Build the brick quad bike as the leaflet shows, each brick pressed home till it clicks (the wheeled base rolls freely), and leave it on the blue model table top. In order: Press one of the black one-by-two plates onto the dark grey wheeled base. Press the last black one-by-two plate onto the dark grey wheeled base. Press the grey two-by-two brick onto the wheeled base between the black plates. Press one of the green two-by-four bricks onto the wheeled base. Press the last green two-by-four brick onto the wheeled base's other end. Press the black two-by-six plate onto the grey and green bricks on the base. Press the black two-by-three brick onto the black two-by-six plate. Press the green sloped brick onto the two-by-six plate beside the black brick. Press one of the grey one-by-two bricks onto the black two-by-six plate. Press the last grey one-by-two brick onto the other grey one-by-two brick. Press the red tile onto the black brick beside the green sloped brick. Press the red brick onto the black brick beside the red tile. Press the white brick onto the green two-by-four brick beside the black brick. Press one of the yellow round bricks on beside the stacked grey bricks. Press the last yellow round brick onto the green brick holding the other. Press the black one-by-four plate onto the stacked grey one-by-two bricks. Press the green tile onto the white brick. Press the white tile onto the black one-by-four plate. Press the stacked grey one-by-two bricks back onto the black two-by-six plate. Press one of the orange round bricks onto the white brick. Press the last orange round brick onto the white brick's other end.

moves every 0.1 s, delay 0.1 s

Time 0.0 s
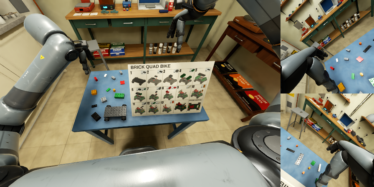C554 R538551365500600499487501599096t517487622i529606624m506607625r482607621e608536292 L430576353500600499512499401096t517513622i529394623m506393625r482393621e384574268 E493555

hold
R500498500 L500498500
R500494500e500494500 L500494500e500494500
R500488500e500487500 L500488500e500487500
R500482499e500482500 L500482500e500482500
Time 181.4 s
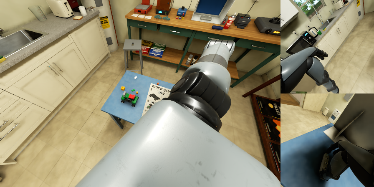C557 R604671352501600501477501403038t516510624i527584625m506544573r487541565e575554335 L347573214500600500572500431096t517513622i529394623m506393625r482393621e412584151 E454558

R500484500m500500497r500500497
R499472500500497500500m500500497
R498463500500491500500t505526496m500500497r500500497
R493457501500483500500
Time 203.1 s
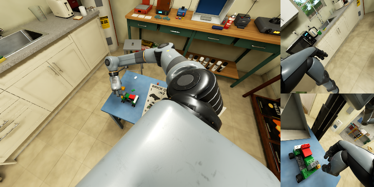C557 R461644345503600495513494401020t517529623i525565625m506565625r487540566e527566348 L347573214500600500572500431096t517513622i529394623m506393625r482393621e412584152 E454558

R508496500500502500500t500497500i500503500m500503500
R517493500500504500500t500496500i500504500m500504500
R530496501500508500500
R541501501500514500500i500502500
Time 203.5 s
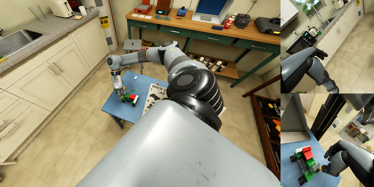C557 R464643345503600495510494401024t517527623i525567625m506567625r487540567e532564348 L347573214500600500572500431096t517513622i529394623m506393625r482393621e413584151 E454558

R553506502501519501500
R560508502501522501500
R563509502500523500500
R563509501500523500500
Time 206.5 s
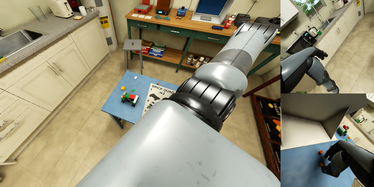C557 R582666348500600500402500482027t517525623i525569625m506569625r487540567e585538326 L347573214500600500572500431096t517513622i529394623m506393625r482393621e412584152 E454558

R499509501
R501506500
R500504499
R500502499
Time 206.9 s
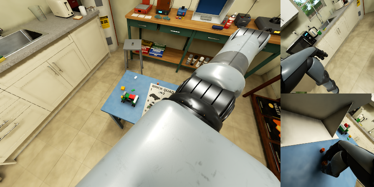C557 R582669348500600501402500483027t517525623i525569625m506569625r487540567e584542326 L347573214500600500572500431096t517513622i529394623m506393625r482393621e412584151 E454558

hold
hold
hold
Rt500505500i499494500m500495500
hold
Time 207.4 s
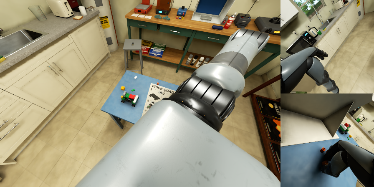C557 R582670348500600501402500483027t517525623i525569625m506569625r487540567e585542326 L347573214500600500572500431096t517513622i529394623m506393625r482393621e412584151 E454558

Ri499494500m500495500
Rt500503500i499494500m500495500
Rt500503500i499494500m500495500
Ri499494500m500495500
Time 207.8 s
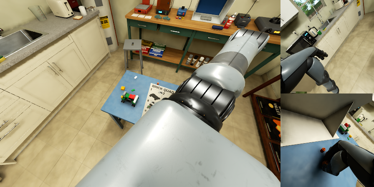C557 R582670348500600501402500483016t517530623i525562625m506563625r487540567e585542327 L347573214500600500572500431096t517513622i529394623m506393625r482393621e412584152 E454558

Rt500503501i499493500m500495500
Rt500499500i500498499m500495500
Rm500494500
Rt501509497i499494498m500497498r500500499
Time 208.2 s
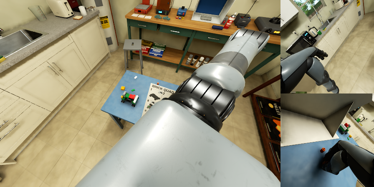C557 R582670348500600501402500483010t517531624i524556626m506557625r487540567e585542327 L347573214500600500572500431096t517513622i529394623m506393625r482393621e412584152 E454558

Rt502518495i499491498m500496497r500500497
Rt502519495i499490498
R500496500t501516495i499491496m500495497r500500497
R499488500i499490496m500494497r500500497
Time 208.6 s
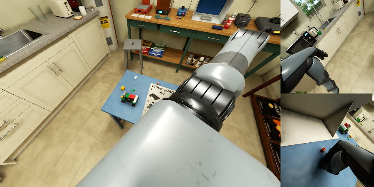C557 R582670348500600501402500483007t517533623i524555626m506557625r487540564e584542327 L347573214500600500572500431096t517513622i529394623m506393625r482393621e412584152 E454558

R499476501t502514496r500500497
R499464500r500500497
R494454501500500501500t502515495m500493497r500500497
R487446503
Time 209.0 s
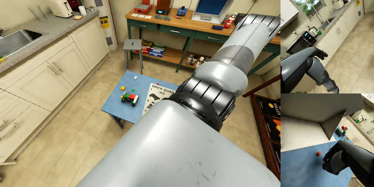C557 R582658348500600501401501483007t516533623i524555625m506557624r487540560e583532327 L347573214500600500572500431096t517513622i529394623m506393625r482393621e412584151 E454558

R474448507499500501500t503518494i499489495m500492496r500501498
R459460512499501501500t503519494i499487495m500491496r500501498
R448476515t503520493
R441489518499501501500t503517494i499489495m500493496r500501499
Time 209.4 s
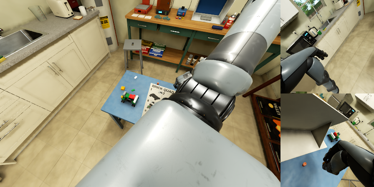C557 R571640351500600501401500484006t516533623i524555625m506556624r487541558e576514325 L347573214500600500572500431096t517513622i529394623m506393625r482393621e412584152 E454558

R439498519t502514496i499490496m500494497
R438500518r500501499
R438500518500501502500t502516495i499489496m500493497
R438499518t503519494i499488496
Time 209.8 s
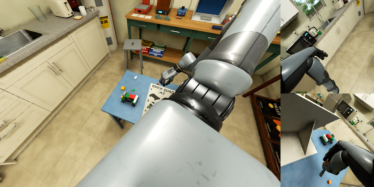C557 R545637359499600500401499484007t517533623i524555625m506556624r487542557e575513325 L347573214500600500572500431096t517513622i529394623m506393625r482393621e412584151 E454558

R437499517t503521493i499487495m500492496
R437499515
R438499510500501501500t503520493m500491496
R437499503
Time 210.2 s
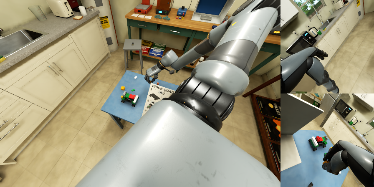C557 R515637367498600500401498485006t517533623i524555625m506556624r486543556e577523329 L347573214500600500572500431096t517513622i529394623m506393625r482393621e412584152 E454558

R437500494500502501500
R438500487
R437501481500501501500e483526517
R439503480500501501500
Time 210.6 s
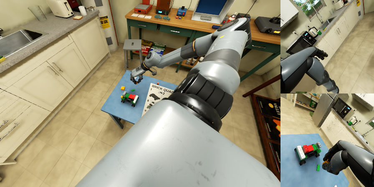C557 R491637365497600500401497487006t517533623i524555625m506556625r486543556e576539334 L347573214500600500572500431096t517513622i529394623m506393625r482393621e412584151 E454558

R447511482
R461523487
R477529491500500501500
R491530496
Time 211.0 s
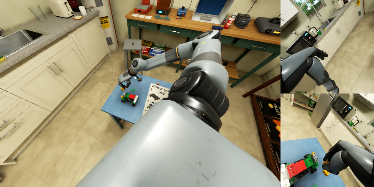C557 R467645357496600499401496487006t517533623i524555625m506556625r486543556e565550342 L347573214500600500572500431096t517513622i529394623m506393625r482393621e413584151 E454558

R500524499
R501516500t503517495i499488495m500493497
R500509500t502515495i499489495m500494497
R500506500t502514496i499489496
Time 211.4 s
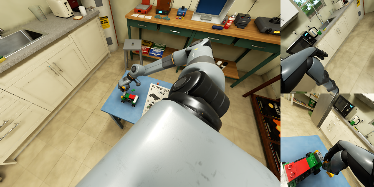C557 R466654357496600500401496487006t517533624i524555625m506556625r486543556e562559342 L347573214500600500572500431096t517513622i529394623m506393625r482393621e412584151 E454558

R500503500m500495497
hold
hold
hold
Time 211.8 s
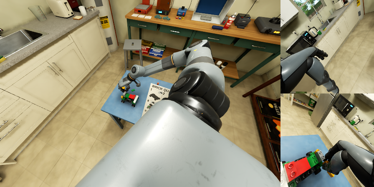C557 R466655357496600500401496487007t517532624i524555625m506556624r486543556e561560342 L347573214500600500572500431096t517513622i529394623m506393625r482393621e412584151 E454558

hold
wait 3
R499501497498500500500
R497502495497500499500
R498503497
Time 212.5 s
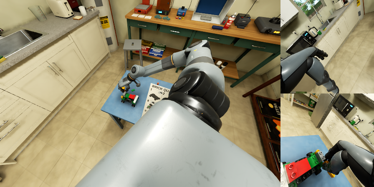C557 R466655356496600498401496487007t517532624i524555625m506556624r486543556e561560342 L347573214500600500572500431096t517513622i529394623m506393625r482393621e412584151 E454558

R499502499499500500500
R500502500
hold
Rm500496498
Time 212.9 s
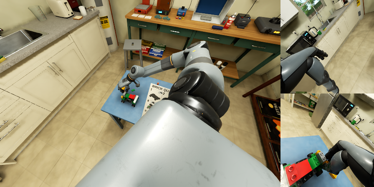C557 R465656355496600496401496487007t517532624i524555625m506556624r486543556e560561342 L347573214500600500572500431096t517513622i529394623m506393625r482393621e412584151 E454558

hold
hold
R500500499501501500500
R501500499502501499500
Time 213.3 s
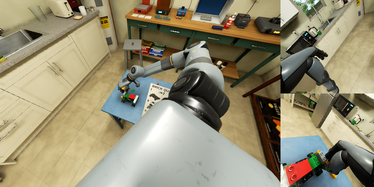C557 R465656355496600497401496487007t516532624i524555625m506556624r486543556e560561342 L347573214500600500572500431096t517513622i529394623m506393625r482393621e412584151 E454558

Rt503516495i499488495m500495498
R500501500
R500502500
R500502500
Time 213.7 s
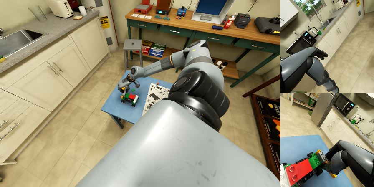C557 R466657355497600498401497488007t516532624i524554625m506556624r486543556e560560342 L347573214500600500572500431096t517513622i529394623m506393625r482393621e412584152 E454558

R500502500t503517494i499488495
Rt503518494
R500502499t503519493i499487494m500494497
Rt504520493i499486494m500493497
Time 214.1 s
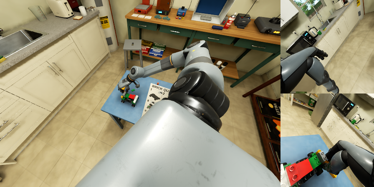C557 R465657355497600498401497488006t516533623i524554625m506556624r486543556e560561342 L347573214500600500572500431096t517513622i529394623m506393625r482393621e412584152 E454558

hold
hold
R501500500
R501499499
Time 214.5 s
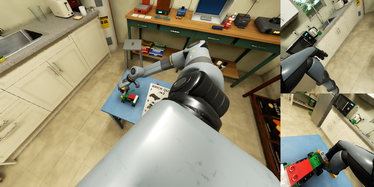C557 R465657355497600498401497488006t517533623i524554625m506556624r486543556e560561342 L347573214500600500572500431096t517513622i529394623m506393625r482393621e412584152 E454558

R500498499
hold
R500498500
hold
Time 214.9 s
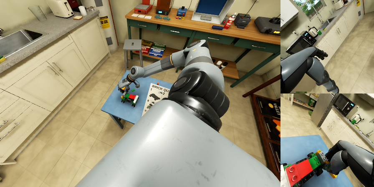C557 R466656355497600498401497488006t517533623i524554625m506556624r486543556e560560342 L347573214500600500572500431096t517513622i529394623m506393625r482393621e412584151 E454558

hold
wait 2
R500500500499499500500
R500500501497499501500
hold
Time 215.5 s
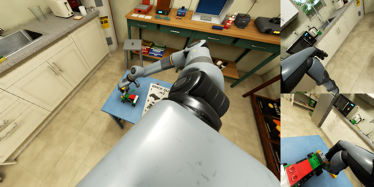C557 R466656355497600497401497487006t517533623i524554625m506556624r486543556e560560342 L347573214500600500572500431096t517513622i529394623m506393625r482393621e412584152 E454558

R501501500
R500502499
R500502500
R500502500
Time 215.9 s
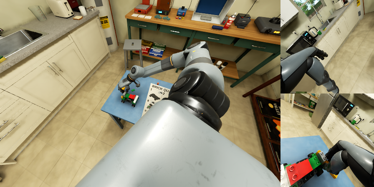C557 R466657355496600495401496487006t517533623i524554625m506556624r486543556e560562342 L347573214500600500572500431096t517513622i529394623m506393625r482393621e412584151 E454558

R500502500
Rt503520493i499485493
hold
hold
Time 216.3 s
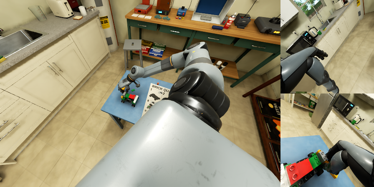C557 R466657355496600496401496487006t517533623i524554625m506556624r486543556e560562342 L347573214500600500572500431096t517513622i529394623m506393625r482393621e412584152 E454558

R500502500
R500503500
R500504500
R500504500
